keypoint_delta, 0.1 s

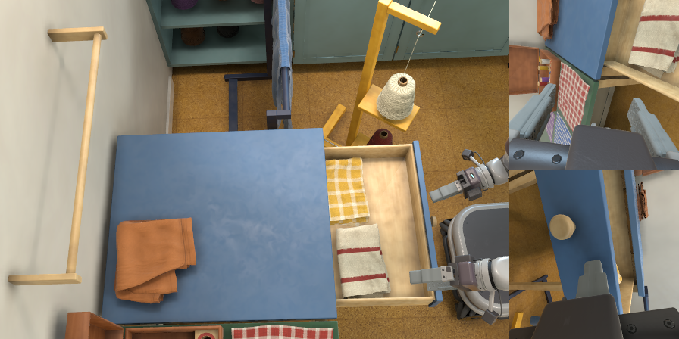R 435 1490 563, -91 31 -28, -31 -95 -2, 0. L 329 1300 285, -83 56 4, 56 83 2, 94. Base. Camera 2246, -4 91 40, 100 5 0

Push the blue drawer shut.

R501515501500498498500498498 L502497495497499498499498498 B500500500
